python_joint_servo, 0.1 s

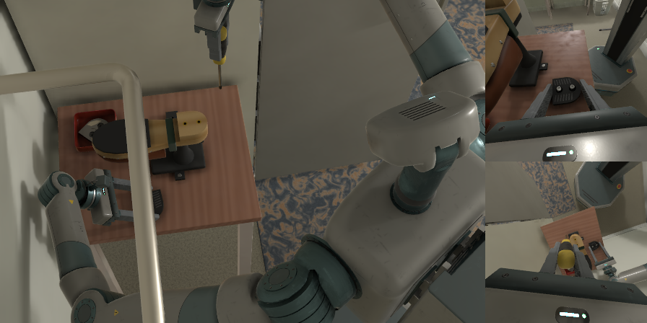R joints 107 21 -84 94 106 -101 -132, 585 -51 418, 1 -1 -100, -45 89 -1, 31. L joints 47 37 -54 69 -76 89 -98, 575 206 19, -35 -65 -68, -88 47 0, 70. Torso joints 711. Base. Camera -95 530 1586, 34 -33 -88, -68 -73 1
right.servo_j([1.862, 0.363, -1.465, 1.636, 1.849, -1.761, -2.301])
right.gripper.move(0.031)
left.servo_j([0.815, 0.647, -0.947, 1.201, -1.328, 1.558, -1.715])
left.gripper.move(0.070)
torso.move(0.711)
base.move(0.000, 0.000, 0.000)

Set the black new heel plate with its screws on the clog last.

right.gripper.move(0.000)
left.servo_j([0.822, 0.673, -0.935, 1.267, -1.313, 1.555, -1.652])
left.gripper.move(0.060)
